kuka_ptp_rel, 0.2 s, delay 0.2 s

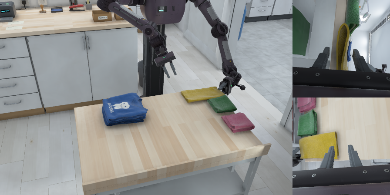R joints 103 43 -123 106 -32 -16 -28, 583 -111 950, 53 30 -80, 1 -94 -34, 31. L joints 38 29 -83 30 33 59 -18, 617 204 797, 56 -83 -7, 1 -8 100, 53. Torso joints 762. Base. Camera 1842 -619 1713, -79 23 -56, 27 96 2

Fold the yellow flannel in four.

L: PTP_REL {A1 0.03, A2 0.25, A3 -0.16, A4 0.42, A5 0.10, A6 -0.23, A7 0.12}
L: GRIP(13.2)
